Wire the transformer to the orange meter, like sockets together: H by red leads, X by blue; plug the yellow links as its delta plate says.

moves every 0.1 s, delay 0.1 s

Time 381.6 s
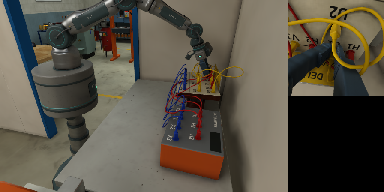C528 R589595491539592489535497594011e476498504

hold
R498497501500500500513
hold
hold
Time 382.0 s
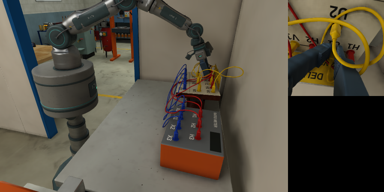C528 R589595491538592489535497594011e476498504

hold
hold
R499499500
R499497500
R498490501
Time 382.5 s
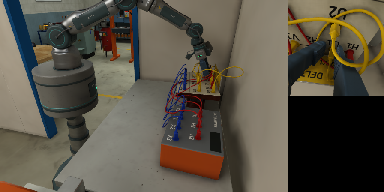C528 R588594491538592489535497594024e476497504

R495480501
R492468502
R489458501
R487449501500499500500
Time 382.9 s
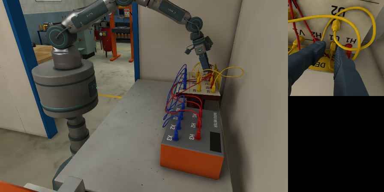C528 R587585492538592489535497594024e473493504

R485443499500499501500
R481443495499499502500
R478447489499498502500
R473458479500497502500
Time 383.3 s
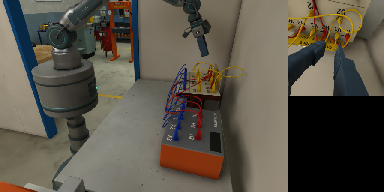C528 R580563490537592489533498594024e465480504

R469469468500497502500
R465476460500497502500
R464478456499497501500
R463481455499497501500
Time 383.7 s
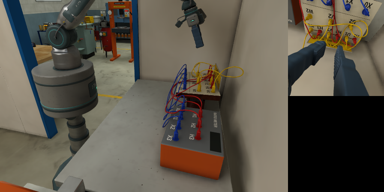C528 R567550477536593490529499596024e454468499

R462484454500497501500
R461486455500497501500
R460487458500497501500
R461488468499498501500
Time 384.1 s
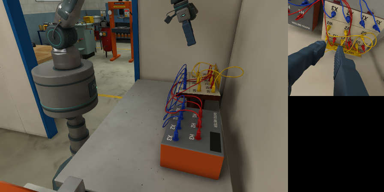C528 R552544458536593492524499597024e442459492

R465489478499498501500
R473490489
R480492496
R487494500
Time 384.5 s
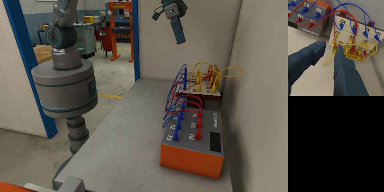C528 R539540450536593492522500598024e432453490

R491496502
R495497502
hold
hold
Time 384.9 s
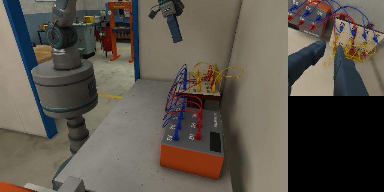C528 R536539450536593492522500598024e429452491

hold
hold
hold
R499498502
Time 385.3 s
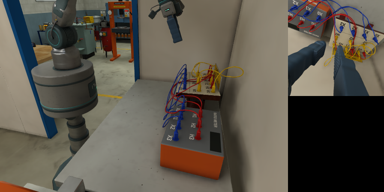C528 R536539450535593492522500598024e429452491

hold
hold
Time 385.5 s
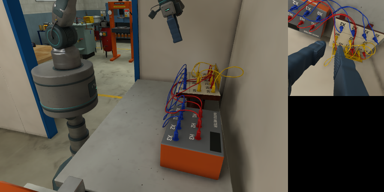C528 R536539450535593492522500598024e429452491

hold
hold
hold
hold
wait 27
done
